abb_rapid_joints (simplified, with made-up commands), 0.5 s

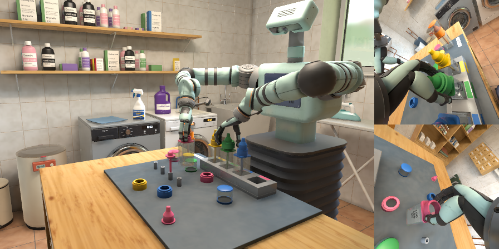R joints 77 60 -75 112 84 -58 46, 475 -97 1038, 0 -1 -100, 70 71 0, 33, tips 13 15 104, 18 61 105, 3 61 106. L joints 88 40 -90 129 65 -62 78, 320 -36 1009, -1 1 -100, -49 87 1, 60, tips 13 -2 105, 18 -75 105, 4 -76 105. Torso joints 327. Base. Camera 979 761 1284, -50 -84 -19, -86 51 0
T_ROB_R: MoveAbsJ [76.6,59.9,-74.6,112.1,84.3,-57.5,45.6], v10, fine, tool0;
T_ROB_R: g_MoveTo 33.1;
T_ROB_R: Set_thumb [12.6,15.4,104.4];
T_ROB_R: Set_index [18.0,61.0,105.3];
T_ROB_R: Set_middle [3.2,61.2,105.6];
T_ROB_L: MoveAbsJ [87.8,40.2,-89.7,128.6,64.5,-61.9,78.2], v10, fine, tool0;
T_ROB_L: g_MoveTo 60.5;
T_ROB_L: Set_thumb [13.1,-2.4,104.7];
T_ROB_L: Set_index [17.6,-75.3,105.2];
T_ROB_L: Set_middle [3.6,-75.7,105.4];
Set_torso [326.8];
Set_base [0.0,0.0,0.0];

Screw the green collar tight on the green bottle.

T_ROB_R: MoveAbsJ [76.6,59.8,-74.7,112.1,84.2,-57.6,45.7], v10, fine, tool0;
T_ROB_R: g_MoveTo 18.3;
T_ROB_R: Set_thumb [14.0,36.2,99.5];
T_ROB_R: Set_index [17.9,47.2,101.5];
T_ROB_R: Set_middle [3.8,54.7,104.0];
T_ROB_L: MoveAbsJ [92.4,26.7,-91.1,128.8,77.1,-104.6,143.8], v150, fine, tool0;
T_ROB_L: g_MoveTo 54.0;
T_ROB_L: Set_thumb [13.1,-5.4,104.7];
T_ROB_L: Set_index [17.6,-72.8,105.2];
T_ROB_L: Set_middle [3.6,-73.7,105.4];
